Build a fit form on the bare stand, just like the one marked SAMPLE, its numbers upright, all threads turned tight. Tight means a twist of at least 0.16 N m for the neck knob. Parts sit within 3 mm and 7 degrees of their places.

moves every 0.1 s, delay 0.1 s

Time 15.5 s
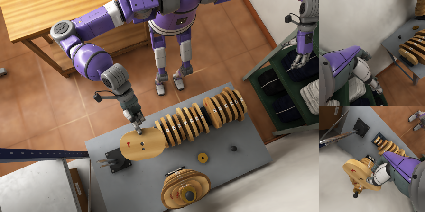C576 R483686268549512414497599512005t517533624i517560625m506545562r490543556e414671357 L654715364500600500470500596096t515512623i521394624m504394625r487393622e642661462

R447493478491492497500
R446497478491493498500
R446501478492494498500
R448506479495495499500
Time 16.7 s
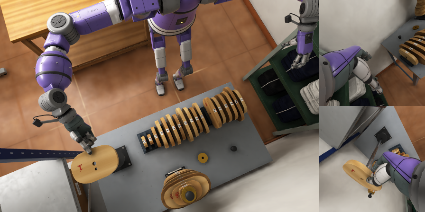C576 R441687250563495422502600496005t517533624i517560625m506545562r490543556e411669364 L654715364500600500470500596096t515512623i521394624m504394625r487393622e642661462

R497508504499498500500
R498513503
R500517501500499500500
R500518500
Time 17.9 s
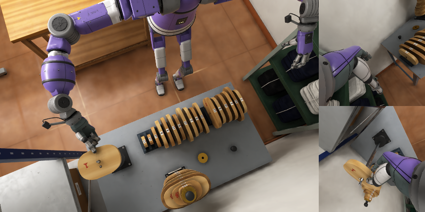C576 R441702251564495424502600495008t517531625i516563626m506545562r490543556e410670364 L654715364500600500470500596096t515512623i521394624m504394625r487393622e642661462

Rt500495500i500505500m500500502r500499502
Rt499491500i500510499m500499506r500499505
Ri499510499m500498507r500497506
R501507500i499508499m500499507r500498507
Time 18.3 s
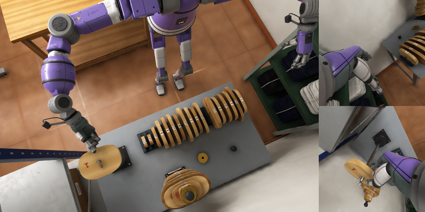C576 R441702251564495424502600495019t516524625i516571626m506544566r490542559e410670364 L654715364500600500470500596096t515512623i521394624m504394625r487393622e642661462

R501519500501500501500i499503499m500500506r500499505
R500535500503500501500
R499547500504500501500i499498500r500500502
R499554500503500501500i499497500m500500501
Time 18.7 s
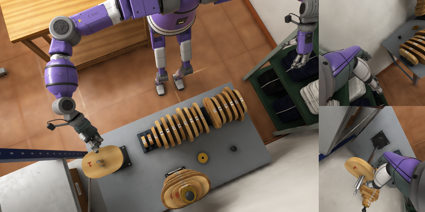C576 R441712251565498424501600498024t515521625i515577624m506543573r490540565e411672363 L654715364500600500470500596096t515512623i521394624m504394625r487393622e642661462

R500556500i500496501
R500555500e509518487
R500557501i501497501
R500555500i501497500
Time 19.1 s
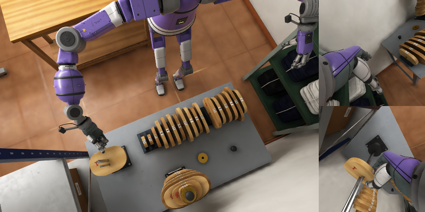C576 R441735251565499424501600499023t515521625i515575626m506543574r490540566e414679358 L654715364500600500470500596096t515512623i521394624m504394625r487393622e642661462

R500559501i500497500
R500556500i500497499
R500553500i500499500
R500545500
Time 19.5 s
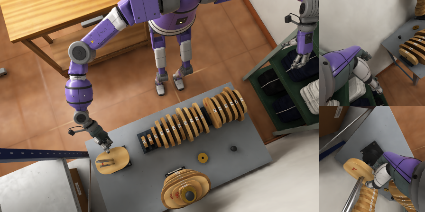C576 R441758251565499424500600499022t515521625i515572625m506543574r490540566e421692352 L654715364500600500470500596096t515512623i521394624m504394625r487393622e642661462

R500532500
R499520502
R498512505
R496508509i500498499
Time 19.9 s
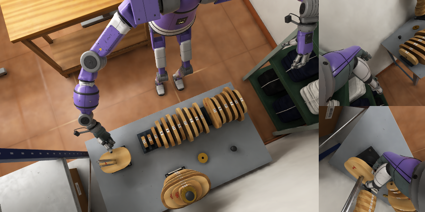C576 R440771252565499424500600499022t515521625i515573626m506543574r490540566e430704349 L654715364500600500470500596096t515512623i521394624m504394625r487393622e642661462

R495507511
R494504512
R495502513
R494498517501501500500
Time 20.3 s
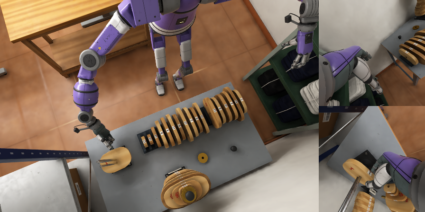C576 R438773257565500424500600500022t515521625i515572625m506543574r490540566e428705351 L654715364500600500470500596096t515512623i521394624m504394625r487393622e642661462

R494494522503502499500t500501500i500501500
R501484525505504498500t500505500i500497501
R515474526508506497500
R527469524511507496500t500505500i500496500
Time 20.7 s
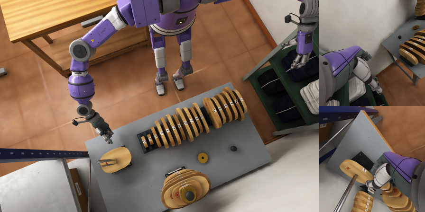C576 R438769265561503421502600505019t516524625i515571626m506543574r490540566e419697359 L654715364500600500470500596096t515512623i521394624m504394625r487393622e642661462

R532470520512507495500t500502499i500497499
R534471516511507495500t499500500
R531477512509506496500t500502499i500497499
R528481510507506497500t500509498i501491498m500500498r500500498
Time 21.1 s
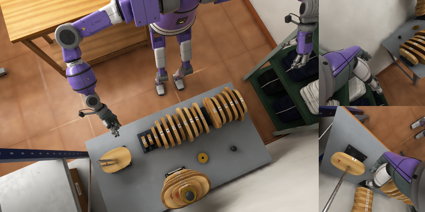C576 R450757273552512416509598520014t515526624i516567625m506543574r490540566e411679364 L655715364500600500470500596096t515512623i521394624m504394625r487393622e642661462

R525485508507505497500t501515496i502486496m500500497r500500497
R524486508507505497500t501515496i502487496m500500497r500500497
R526487509508505497500t499494502i498507502m500500502r500500502
R530487510508506496500i498510504m500500502
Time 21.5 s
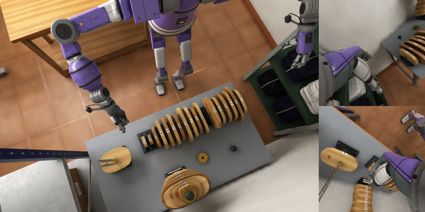C576 R459751277547519414514595528000t516541621i517554621m506543571r490540563e410674365 L654715364500600500470500596096t515512623i521394624m504394625r487393622e642661462

R534488510509507496500t499489503i498509503m500500502
R538488511511509496500m500500501
R546490514513510495500
R553492515514511494500
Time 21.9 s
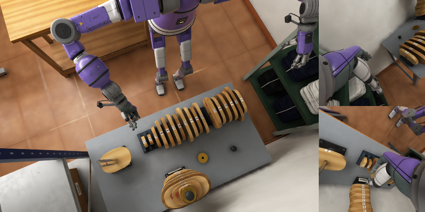C576 R474747282539529412522589539010t515529624i515564625m506543574r490540566e411674364 L654715364500600500470500596096t515512623i521394624m504394625r487393622e642661462

R557495516515512494500e513519475
R558497516516513494500
R558497515516512494500
R557498516516512493500
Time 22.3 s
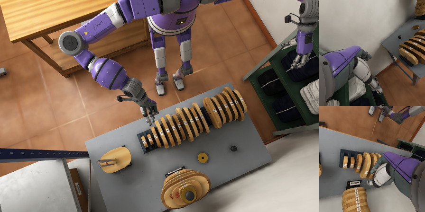C576 R497745289527545415537577552011t515528624i515565625m506543574r490540566e416681355 L654715364500600500470500596096t515512623i521394624m504394625r487393622e642661462

R555499515515512494500
R556499515515512494500
R557498515516512494500
R556498515516512493500e543520471
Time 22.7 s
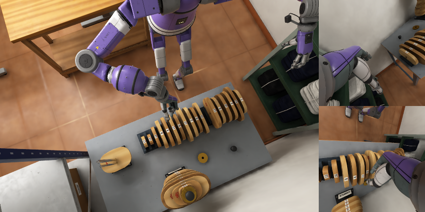C576 R519745296517561423552561560011t515528624i515565625m506543574r490540566e430693342 L654715364500600500470500596096t515512623i521394624m504394625r487393622e642661462

R557499515515512493500e546517474
R555499514515511494500
R556498514515511494500
R557499515515512494500
